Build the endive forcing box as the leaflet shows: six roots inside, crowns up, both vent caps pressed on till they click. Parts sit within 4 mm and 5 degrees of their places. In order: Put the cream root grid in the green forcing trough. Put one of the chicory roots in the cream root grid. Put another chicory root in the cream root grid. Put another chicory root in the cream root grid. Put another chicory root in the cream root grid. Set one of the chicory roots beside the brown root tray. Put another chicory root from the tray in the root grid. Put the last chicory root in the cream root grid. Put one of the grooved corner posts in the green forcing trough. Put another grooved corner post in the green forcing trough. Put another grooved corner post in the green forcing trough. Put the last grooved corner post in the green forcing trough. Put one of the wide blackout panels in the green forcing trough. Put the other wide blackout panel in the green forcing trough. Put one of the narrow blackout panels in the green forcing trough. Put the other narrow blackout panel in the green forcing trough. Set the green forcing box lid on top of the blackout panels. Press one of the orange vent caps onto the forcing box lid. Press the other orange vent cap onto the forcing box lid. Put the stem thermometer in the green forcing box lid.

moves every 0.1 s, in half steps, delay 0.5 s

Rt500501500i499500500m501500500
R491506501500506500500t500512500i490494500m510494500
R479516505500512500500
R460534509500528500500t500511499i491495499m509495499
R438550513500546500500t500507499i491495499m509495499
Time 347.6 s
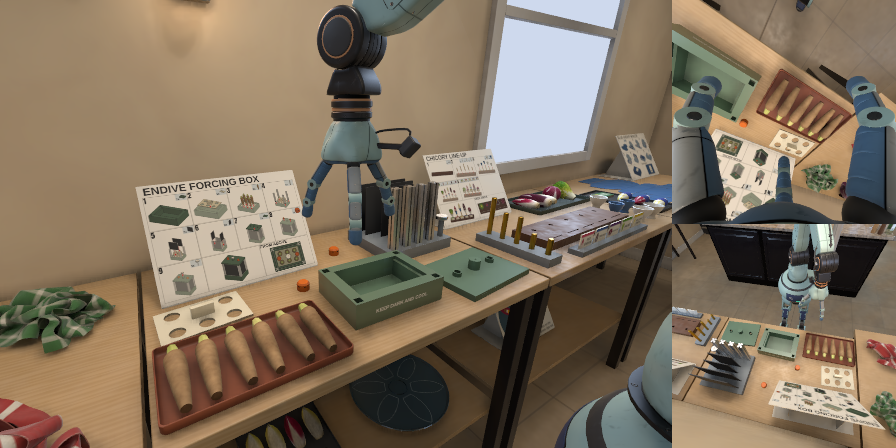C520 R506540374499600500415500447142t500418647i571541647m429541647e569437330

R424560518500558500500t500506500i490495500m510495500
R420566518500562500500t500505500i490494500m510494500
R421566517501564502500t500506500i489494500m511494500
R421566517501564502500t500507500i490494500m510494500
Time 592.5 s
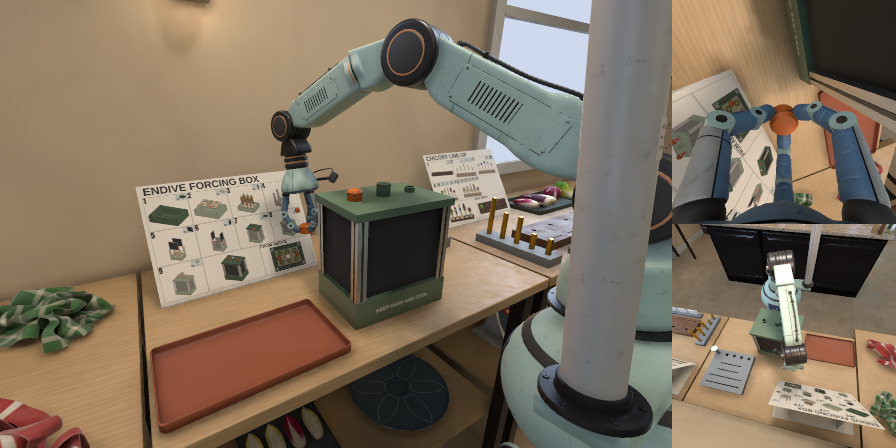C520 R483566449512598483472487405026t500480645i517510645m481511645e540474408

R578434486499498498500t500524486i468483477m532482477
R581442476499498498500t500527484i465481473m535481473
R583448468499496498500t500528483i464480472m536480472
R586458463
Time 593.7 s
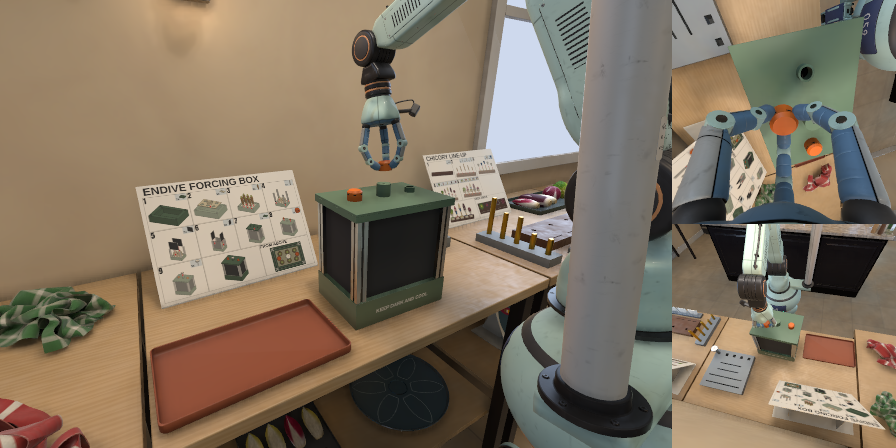C520 R532530442512598484477487404025t500480644i517510645m481511645e574441387

hold
hold
R500502500501500502500
R502506499505500507500
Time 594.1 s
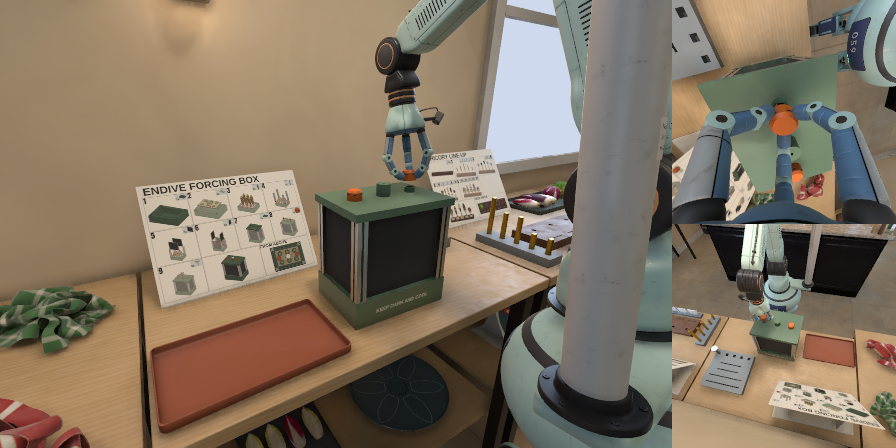C520 R543535436513598484479487403025t500480645i517510645m481511645e579438382

R504508499507500507500
R504508499509500509500
R503510500506500508500
R500512500
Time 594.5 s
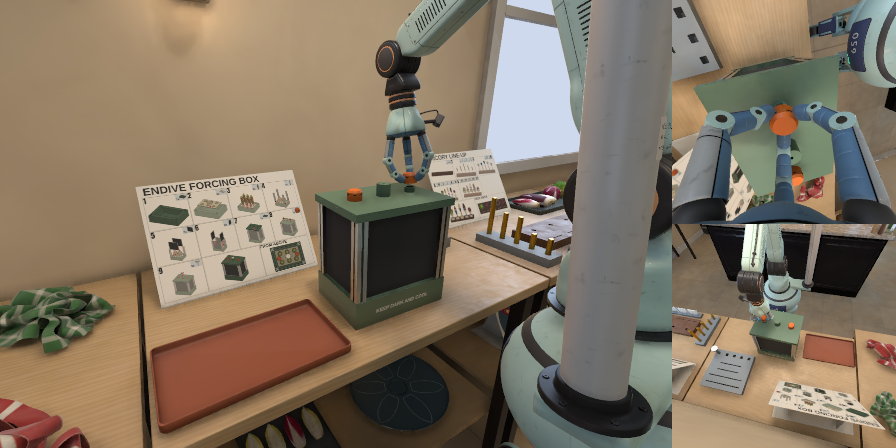C520 R543536436514598484479487403026t500480645i517510645m481511645e579438382

R500512500
R500512500
R500510500
R500510500
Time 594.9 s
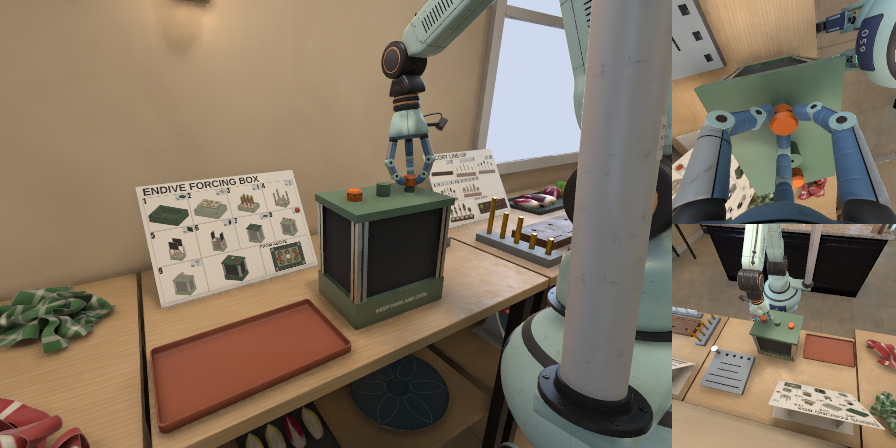C520 R543537436508599489479491403026t500480645i517510645m481511645e582436379

R500512500
R500512500t500521490i472485482m530485481
R500516500t500524487i469483478m533483477
R500520500t500526485i466481474m536481473
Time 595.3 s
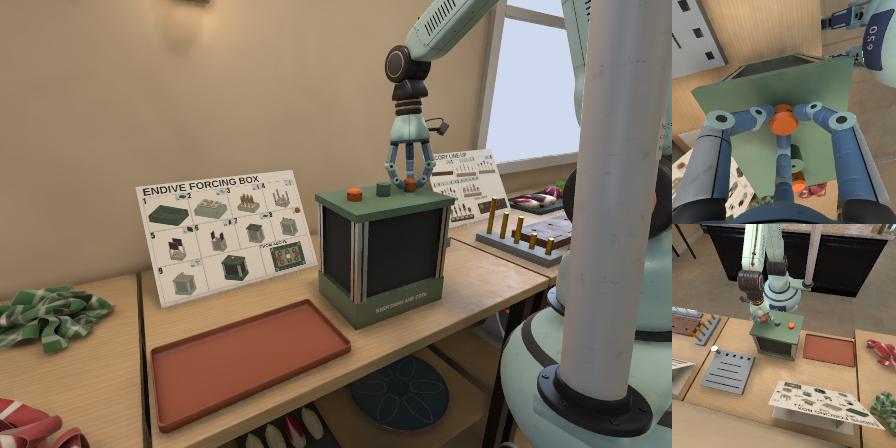C520 R543540436507599490479491403026t500480645i517510645m481511645e581437380

R500524500t500528483i464479471m536479472
R500526500
R500530497
R500536497
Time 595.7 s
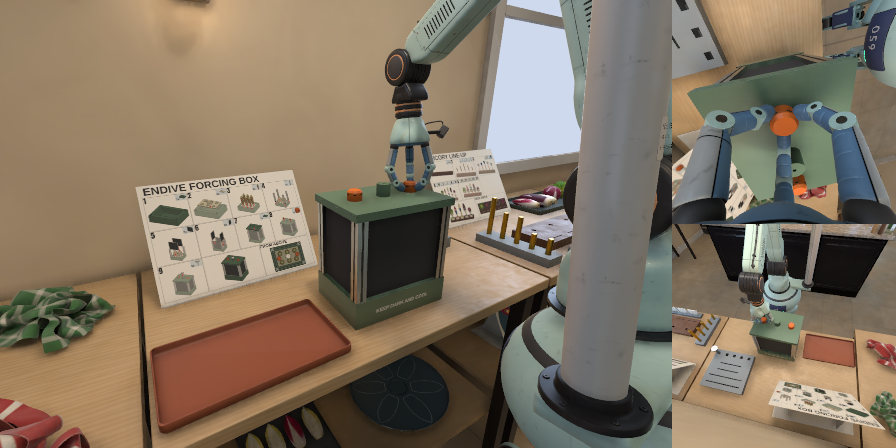C520 R543541437507599490479491403025t500480644i517510645m481511645e581437380

R498500501499500498500
hold
R500504500
hold
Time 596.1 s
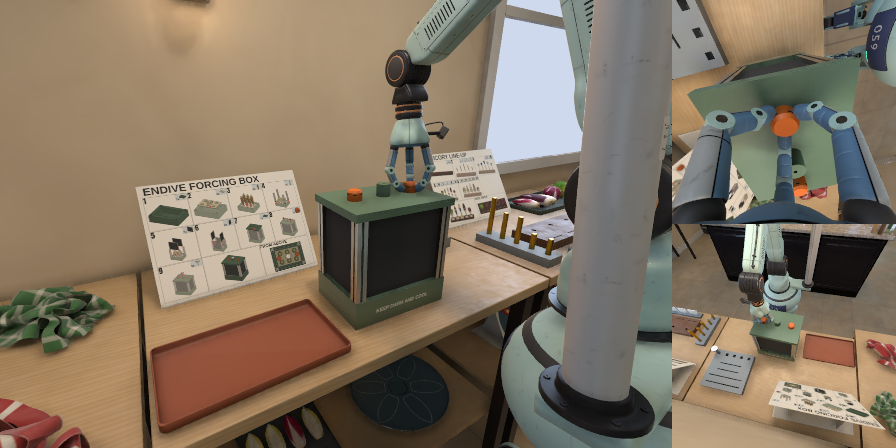C520 R543542437506599490479492403025t500482643i518510645m481512644e581437380

hold
hold
R500500500500500500500
hold
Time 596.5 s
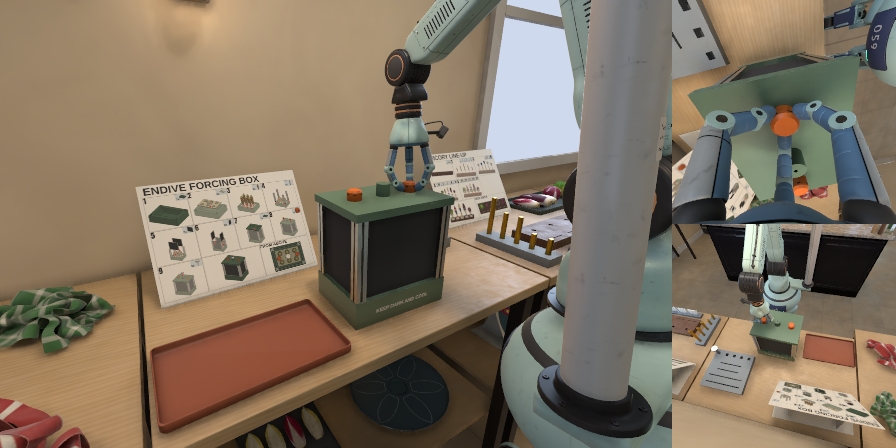C520 R543542437507599490479492403025t500481644i518509645m481512644e581437380

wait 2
Rt500522488i469484478m530482480
Rt500509496i487493494m513493494
Rt500499500i501500500m499500500
Rt500497500i502501500m498501500
Rt500497500i503502500m497502500
Rm498501500
Rt500498500
hold
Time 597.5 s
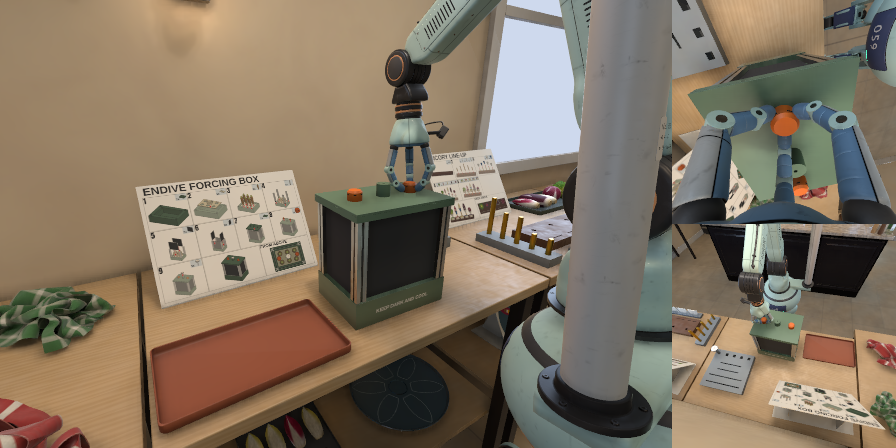C520 R543541437506599490479492403028t500479644i519510646m480512645e581437380

R500500500
R500486500
R501470502499500498500t500494501i506503500m496502500
R508458514500502500500t500492502i507505500m495503501
R519454533501506502500t500492502m494503501
R536470558501510502500
R550496577504510502500t500497501i502502501m497501501
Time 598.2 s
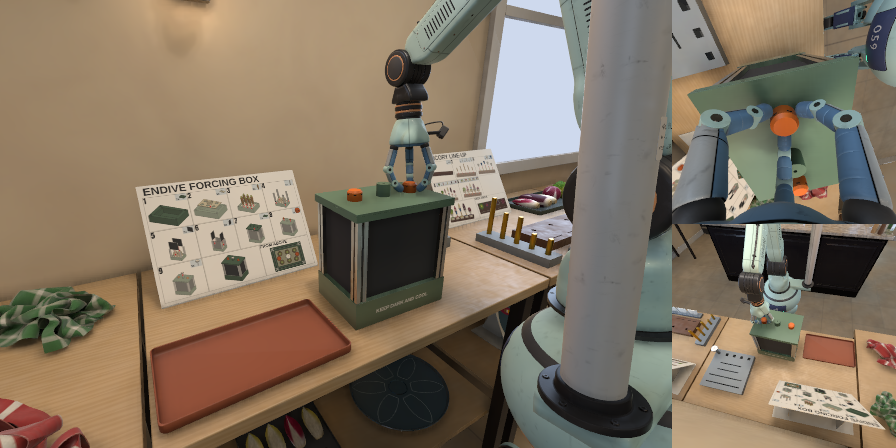C520 R543541437507599490479492403033t500477644i522511646m478514645e581437380

R556520585504510502500
R556534585504510502500
R555546581504510499500t500499500
R554552579504508499500
